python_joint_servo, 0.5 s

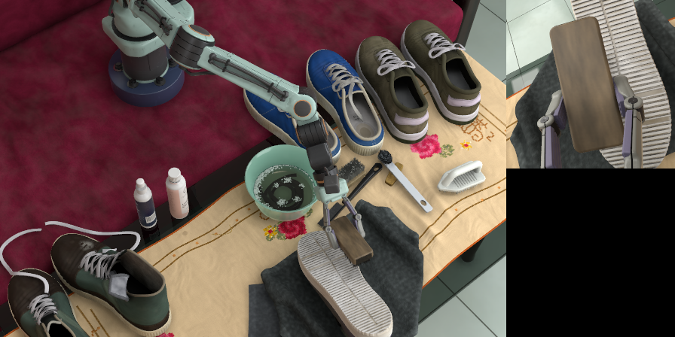R joints 14 70 54 61 45 -9 157, 644 24 146, 73 -16 -67, -23 -97 -2, 41. Camera 1095 -542 1412, -44 34 -83, 61 79 0
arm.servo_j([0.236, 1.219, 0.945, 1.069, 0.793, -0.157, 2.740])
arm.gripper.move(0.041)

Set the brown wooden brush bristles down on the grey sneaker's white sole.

arm.servo_j([0.285, 1.280, 0.903, 1.029, 0.687, -0.171, 2.676])
arm.gripper.move(0.031)
